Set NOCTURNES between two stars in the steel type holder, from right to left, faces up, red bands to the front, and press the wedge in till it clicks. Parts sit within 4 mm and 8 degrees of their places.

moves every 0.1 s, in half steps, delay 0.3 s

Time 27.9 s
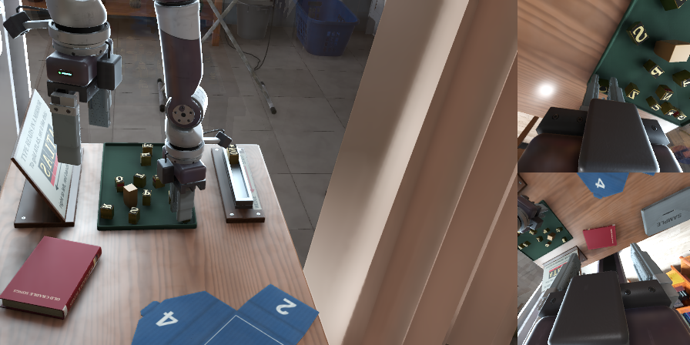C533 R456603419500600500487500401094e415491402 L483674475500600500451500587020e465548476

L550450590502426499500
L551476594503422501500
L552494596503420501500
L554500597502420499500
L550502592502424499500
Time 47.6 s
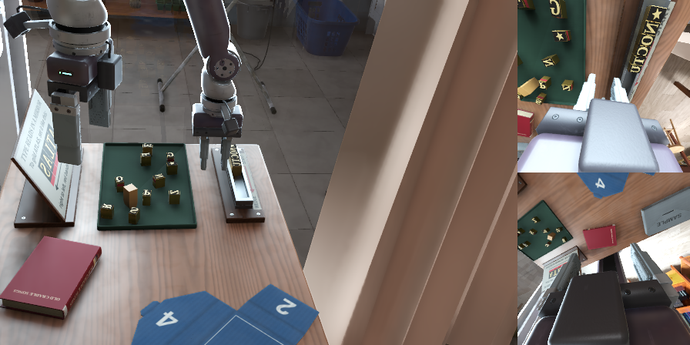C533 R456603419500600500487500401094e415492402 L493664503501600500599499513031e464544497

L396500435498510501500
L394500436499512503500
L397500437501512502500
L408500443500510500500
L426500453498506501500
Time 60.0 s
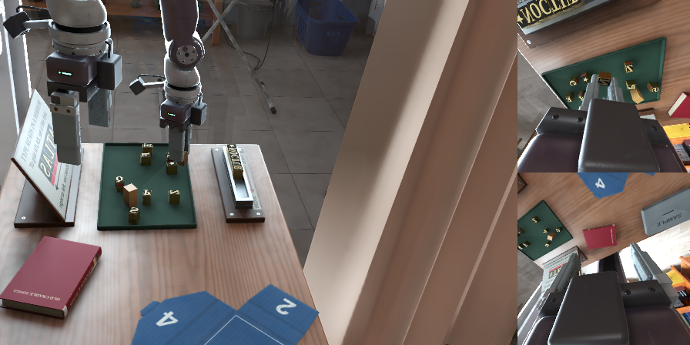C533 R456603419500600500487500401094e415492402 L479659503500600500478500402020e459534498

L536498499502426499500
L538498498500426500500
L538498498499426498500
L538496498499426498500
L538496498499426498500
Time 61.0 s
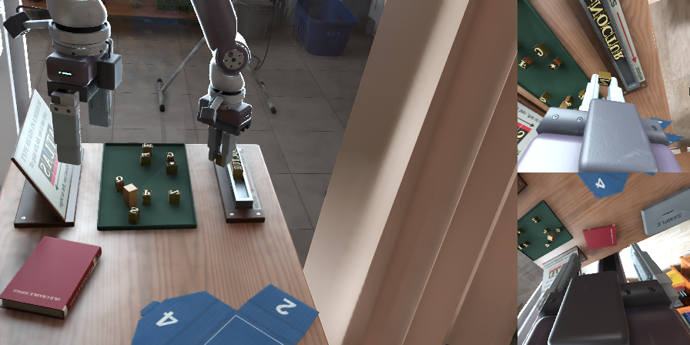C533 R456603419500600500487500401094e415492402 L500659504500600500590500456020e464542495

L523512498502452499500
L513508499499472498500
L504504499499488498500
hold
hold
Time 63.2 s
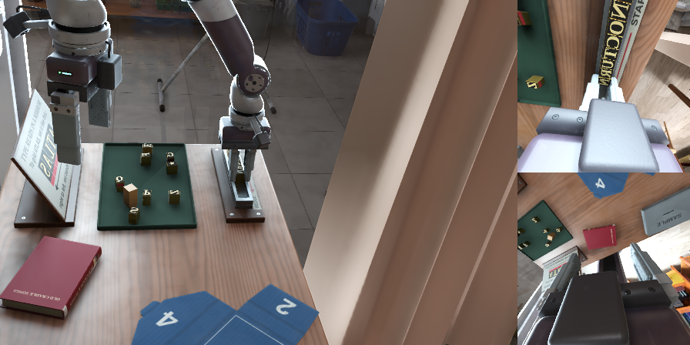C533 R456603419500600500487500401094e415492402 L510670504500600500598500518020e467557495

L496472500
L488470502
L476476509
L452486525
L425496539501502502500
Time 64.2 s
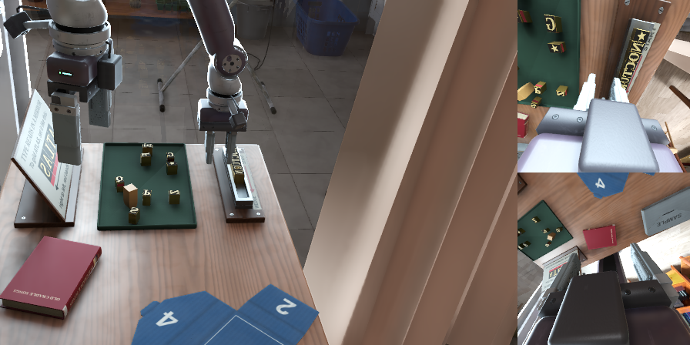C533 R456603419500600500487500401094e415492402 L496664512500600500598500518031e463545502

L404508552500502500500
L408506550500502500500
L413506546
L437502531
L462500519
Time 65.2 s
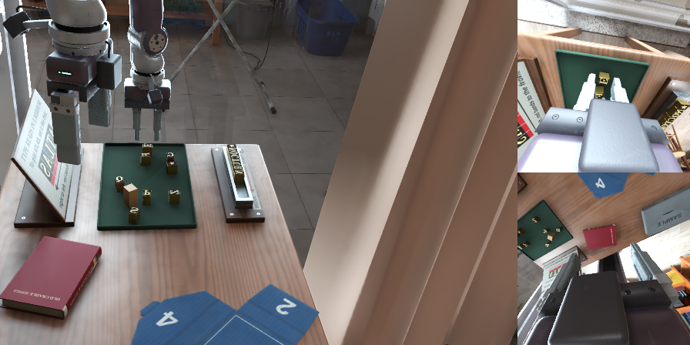C533 R456603419500600500487500401094e415492402 L457667533500600500599500515031e446541524

hold
L500510500
L502520499
L500524500
L500520500
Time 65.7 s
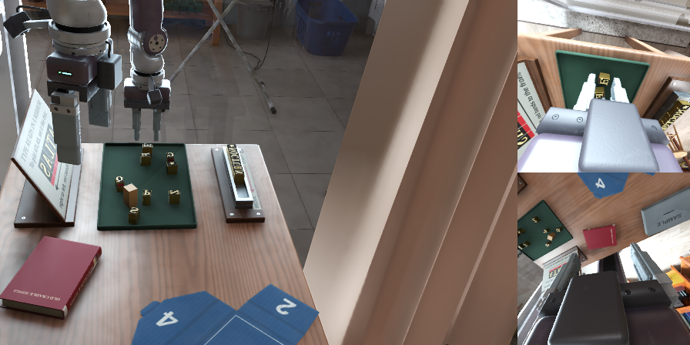C533 R456603419500600500487500401094e415492402 L457667533500600500599500514031e446541524

L497514499
L497508499
hold
hold
L499498498500502500469
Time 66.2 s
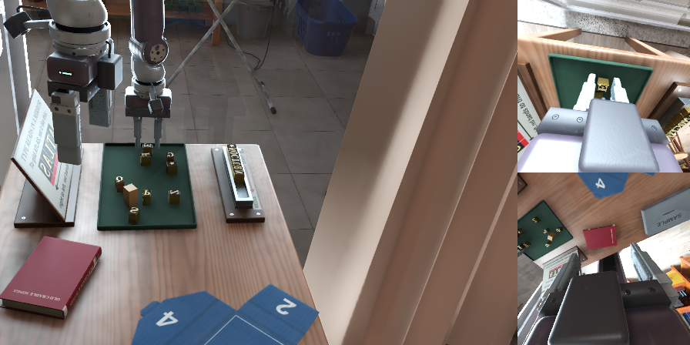C533 R456603419500600500487500401094e415492402 L457673533500600500599500514031e447546525

hold
hold
hold
hold
hold
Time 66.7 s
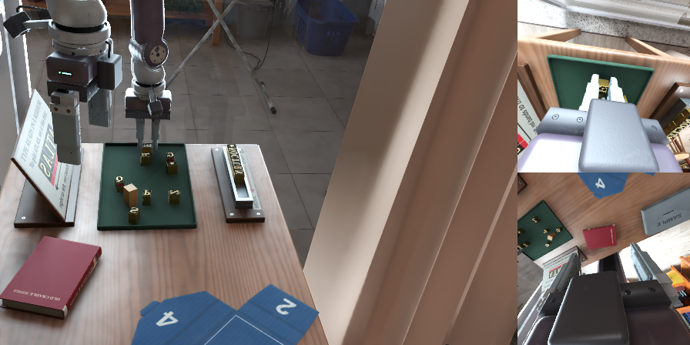C533 R456603419500600500487500401094e415492402 L457674533500600500599500513020e447547525

L502482495502506499500
L507466491502518499500
L521442483500538500500
L531428475498556501500
L541440472500570500500
L544466470500574500500
L544486470500574500500
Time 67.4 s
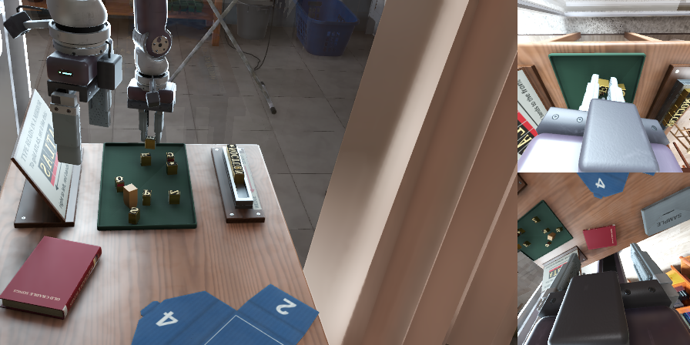C533 R456603419500600500487500401094e415492402 L461663530500600500599500488020e449537521

L544494470500576500500
L544498468500574500500
L544498468500574500500
L542498469500574500500
L542496471500574500500
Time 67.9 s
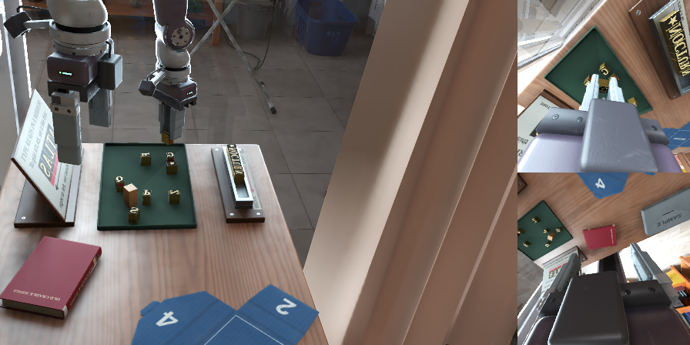C533 R456603419500600500487500401094e415492402 L472659524500600500574500433020e453534514

L542498471500576500500
L544496470499576498500
L544498468499574498500
L544496468500574500500
L542496471500574500500
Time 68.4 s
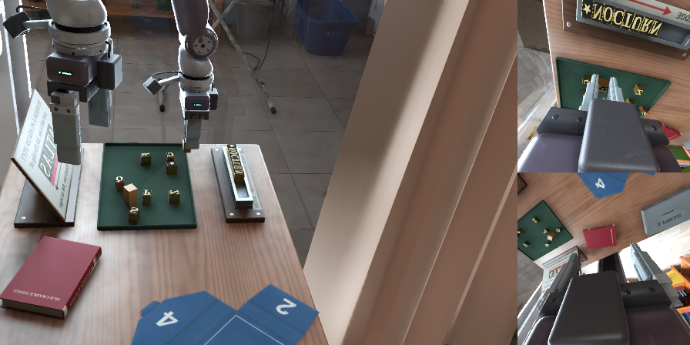C533 R456603419500600500487500401094e415492402 L484659516500600500515501401020e458537506

L542496471500574500500
L542498471500574500500
L542498471500574500500
L544496470499574498500
L544498468499576498500
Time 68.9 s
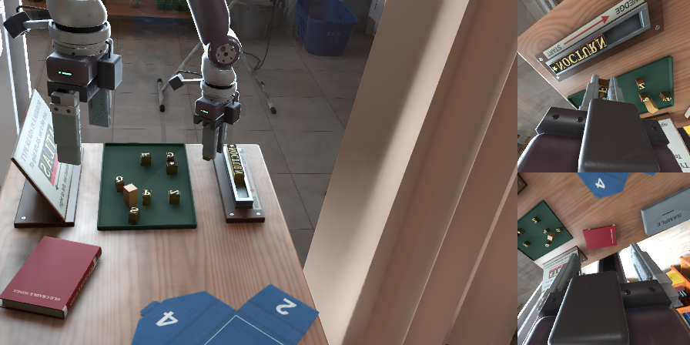C533 R456603419500600500487500401094e415492402 L496659509500600500450500414020e462540500

L542506471500572500500
L537512473500566500500
L525512482499548498500
L515508488499528498500
L506504493
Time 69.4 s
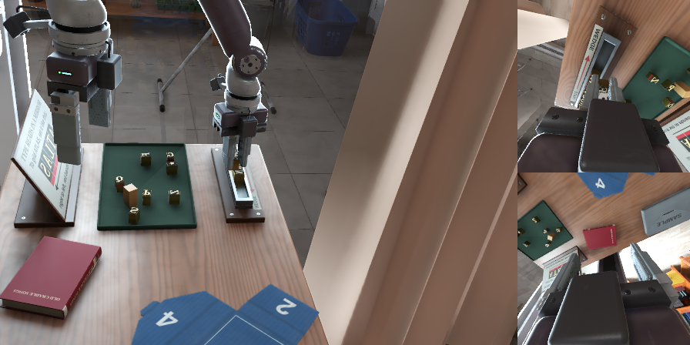C533 R456603419500600500487500401094e415492402 L508660501499600500407499463020e466546494

hold
L497498499502500499500
hold
hold
hold
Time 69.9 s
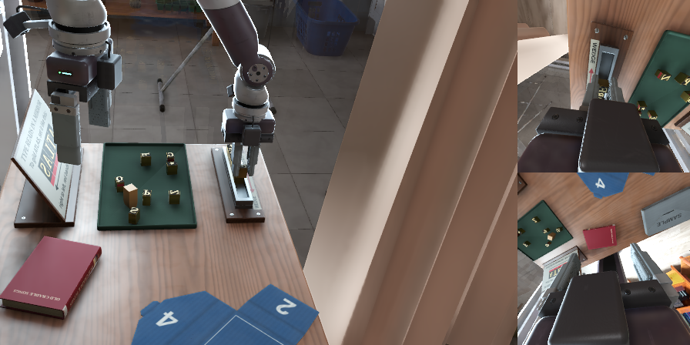C533 R456603419500600500487500401094e415492402 L511662499500600500402500481020e467551492

L498508501
L498520501
L497524499
L497518499499500498500
L497514499
L498512501
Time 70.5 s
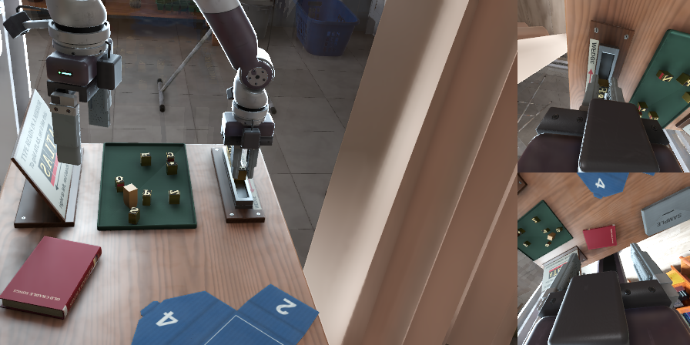C533 R456603419500600500487500401094e415492402 L511665499499600500402500481020e467553492

L497508503
L496504506
hold
hold
hold
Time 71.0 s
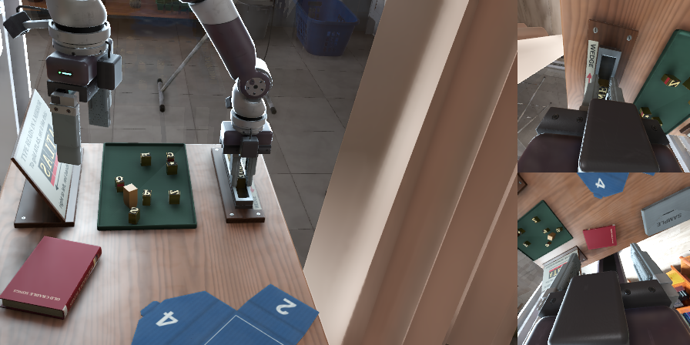C533 R456603419500600500487500401094e415492402 L511669500500600500402500481020e467557492

L499498498500500500511
hold
hold
hold
L497490499
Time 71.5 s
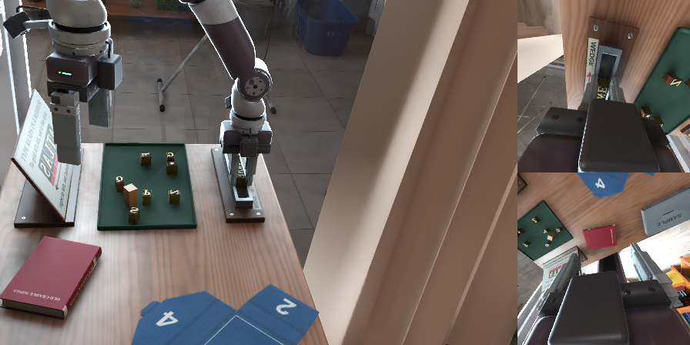C533 R456603419500600500487500401094e415492402 L511670500500600500402500481031e467557493

L497476499
L492468497500498500500
L483472489500492500500
L466482479500478500500
L443492464500460500500
L425500454500448500500
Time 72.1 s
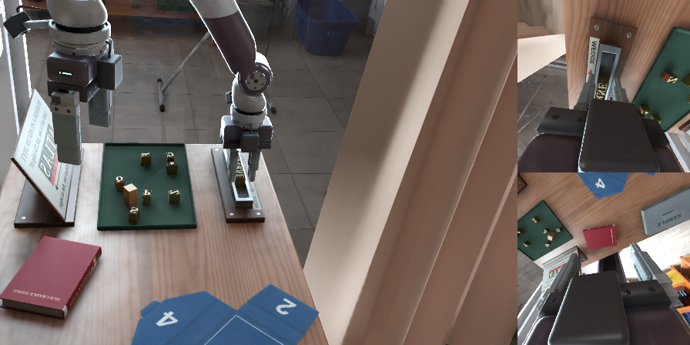C533 R456603419500600500487500401094e415492402 L510666500500600500402500480031e467554493

L415504447500440500500
L413506446499438503500
L413506446498440501500
L411508446498440501500
L411508446498438501500
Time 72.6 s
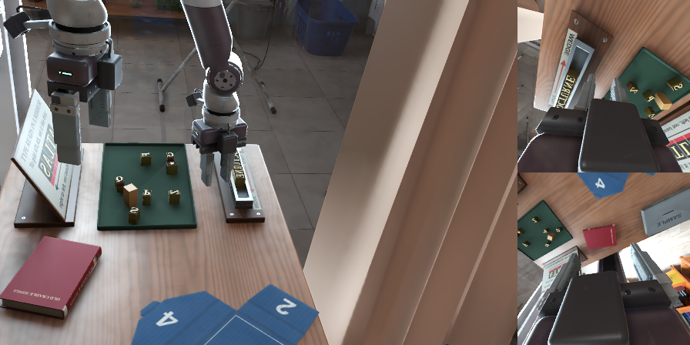C533 R456603419500600500487500401094e415492402 L496664491501600500416501446031e464544487

L415506447501438502500
L418506448501440502500
L432506457500452500500
Re500502500 L456502474500468500500e496502474
L480498486498484501500
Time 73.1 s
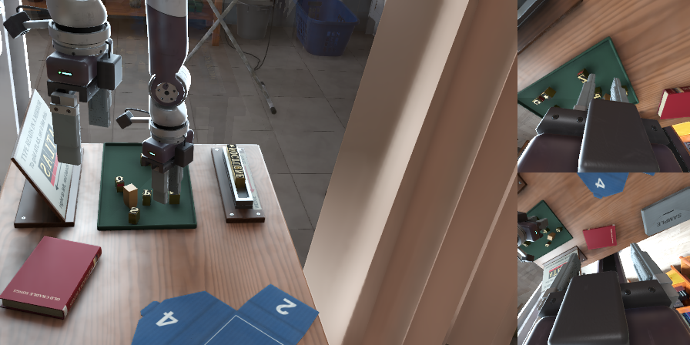C533 R456603419500600500487500401094e415492402 L471667476500600500461500408031e461539475

L492500495
hold
hold
hold
hold
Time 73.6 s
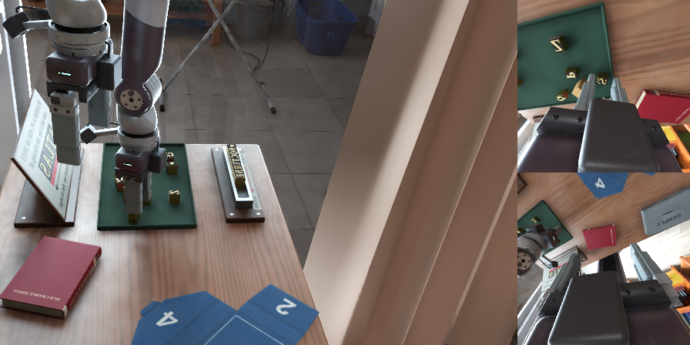C533 R456603419500600500487500401094e415492402 L463667471500600500481500402031e460540471

L498510501
L498522501
L497526499
L499520498
L497514499
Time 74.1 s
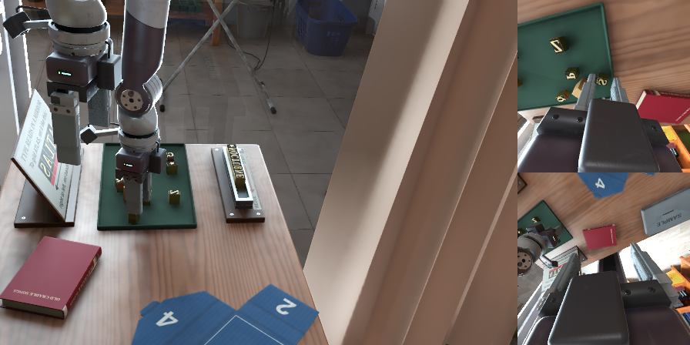C533 R456603419500600500487500401094e415492402 L463669471500600500481500402031e461542471

L498508501
hold
hold
L499498498500500500469
hold
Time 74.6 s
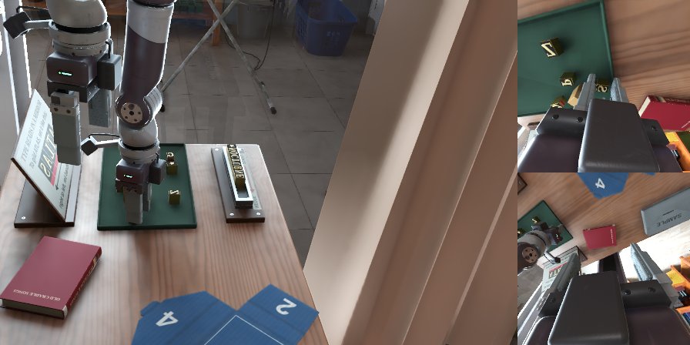C533 R456603419500600500487500401094e415492402 L463673471500600500481500402031e461546471

hold
hold
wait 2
L508484505500508500500
L522466513500518500500
L552440529502538499500
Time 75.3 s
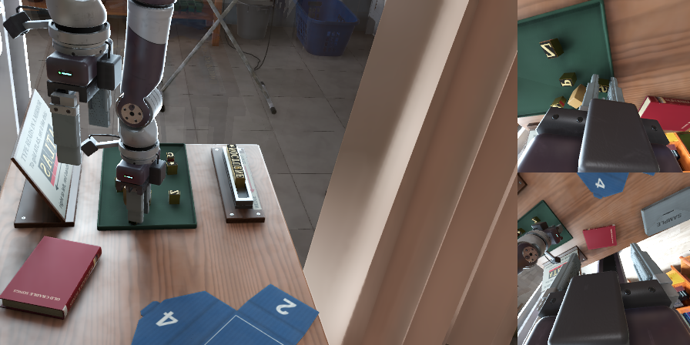C533 R456603419500600500487500401094e415492402 L463674471500600500481500402020e461546471

L580424542502558499500e493440539
L601430551502570499500
L607452551500574500500
L607478555500576500500
L606496554502576499500
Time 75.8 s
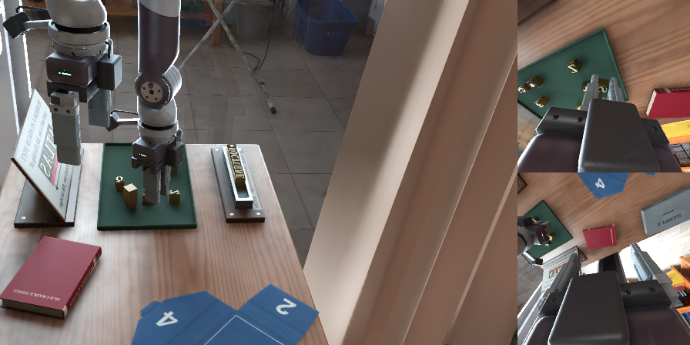C533 R456603419500600500487500401094e415492402 L473663476500600500456500410020e461536476

L602512553502574499500
L593522548501566497500
L567522534501548497500
L539514519501528497500
L515506505501512497500
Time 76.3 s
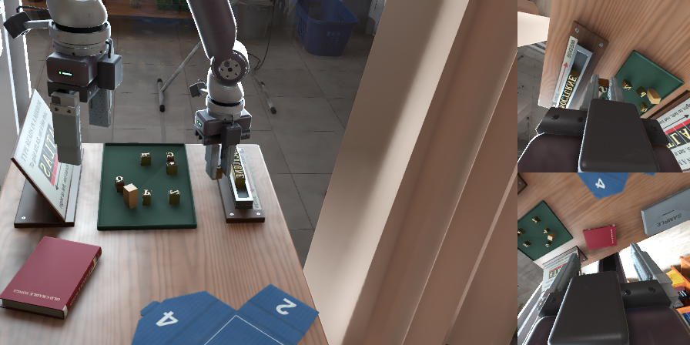C533 R456603419500600500487500401094e415492402 L504659492499600499407499463020e466545488

hold
hold
L497498499
hold
hold
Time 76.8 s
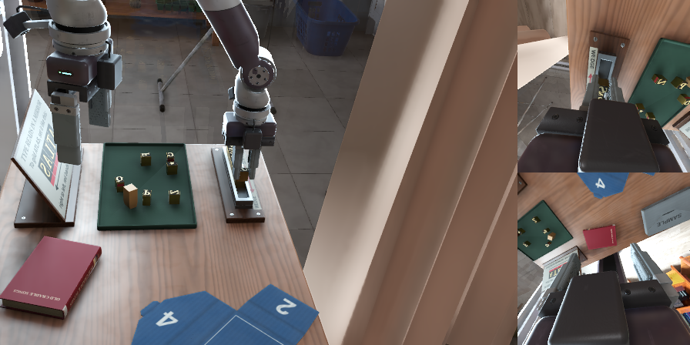C533 R456603419500600500487500401094e415492402 L511662496500600500402500482020e467550490

L498510501
L498520501
L498524501
L497520499
L497516499
L498512501
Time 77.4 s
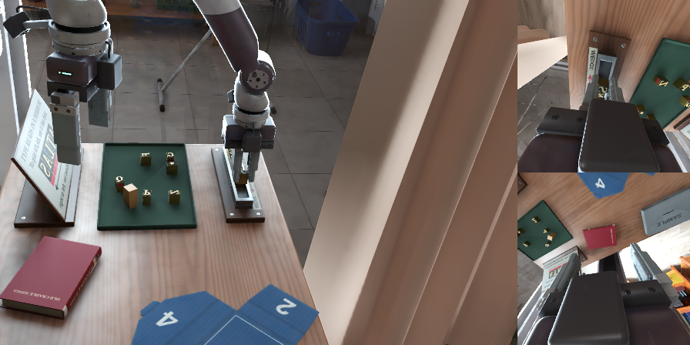C533 R456603419500600500487500401094e415492402 L511665496500600500402500481020e467553490

L497506503
L498502505
hold
hold
hold
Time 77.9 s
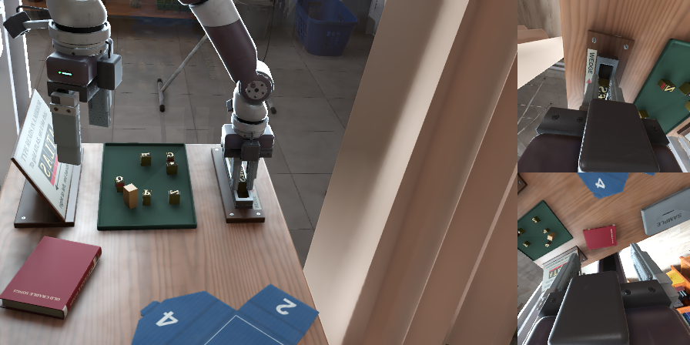C533 R456603419500600500487500401094e415492402 L511669496500600500402500481020e468557490

L497498499500500500511
hold
hold
hold
L497490499
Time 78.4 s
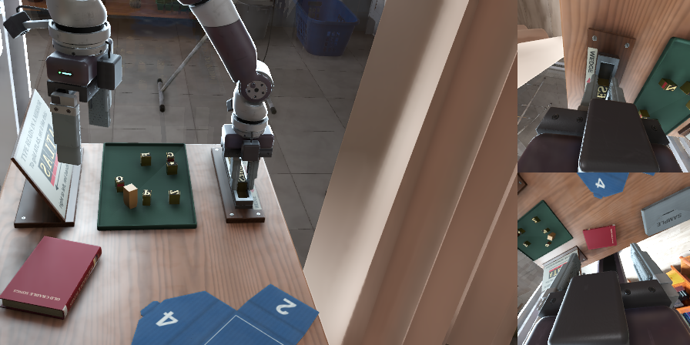C533 R456603419500600500487500401094e415492402 L511669497500600500402500481031e468557491

L497476499
L492468501
L482472505500498500500
L459482516500496500500
L428494530500492500500
L404504541500488500500
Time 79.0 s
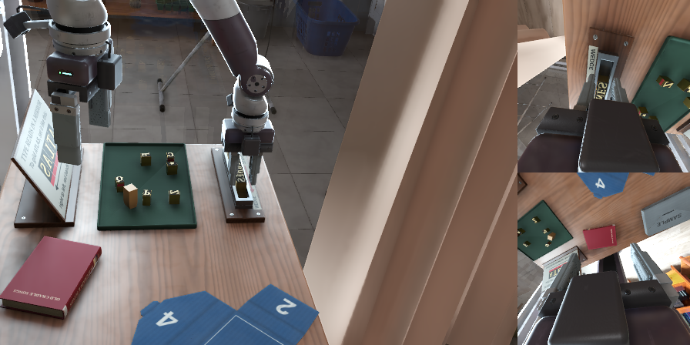C533 R456603419500600500487500401094e415492402 L511666497500600500402500481031e467553491

L395510544500488500500
L393512545500488500500
L396514542501488502500
L415510535501490502500
L444504521501492502500
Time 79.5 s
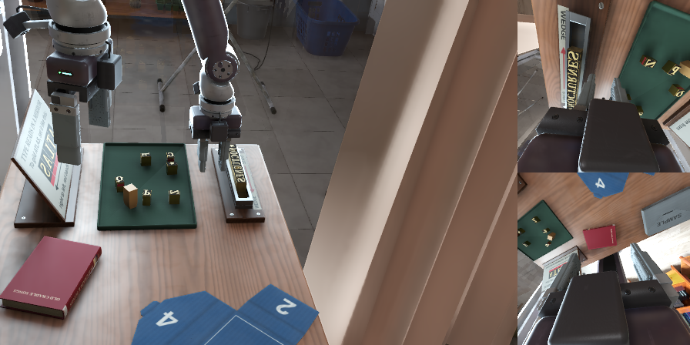C533 R456603419500600500487500401094e415492402 L492665505501600500403501474031e463544498

L472500511
L489500504
L496500500500500500500
hold
hold
